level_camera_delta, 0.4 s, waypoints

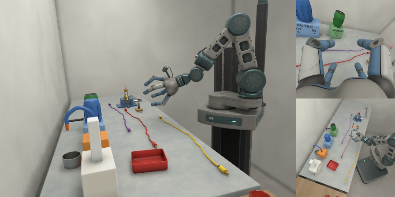R -1 220 1131, -90 38 21, 35 35 87, 93, tips 0 -54 157, 58 0 158, 0 58 158, -58 0 158. Base. Camera 391, -1 21 98, 100 6 0

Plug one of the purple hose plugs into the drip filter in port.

R467511480488472490464t500520500i481500500m500481500r519500500 B500500500
